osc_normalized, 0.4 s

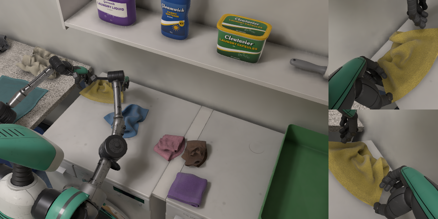R 767 11 916, -1 1 -100, 89 45 0, 34, tips 15 22 125, 21 71 125, 4 72 125, -13 72 122, -28 74 110. L 749 202 904, 1 -1 -100, -97 24 -1, 34, tips 15 -22 124, 21 -71 126, 4 -72 125, -13 -72 122, -28 -74 109. Base. Camera -224 -719 2066, 62 30 -72, 44 -90 0

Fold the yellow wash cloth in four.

[0.060, 0.031, -0.157, 0.017, -0.028, -0.010, 0.29, 0.000, 0.000, 0.000, 0.000, 0.000, 0.000, 0.000, 0.000, 0.000, 0.000, 0.000, 0.000, 0.000, 0.000, 0.000, 0.023, -0.003, -0.101, -0.004, -0.035, 0.044, 0.28, 0.000, 0.000, 0.000, 0.000, 0.000, 0.000, 0.000, 0.000, 0.000, 0.000, 0.000, 0.000, 0.000, 0.000, 0.000, 0.000, 0.000, 0.000]
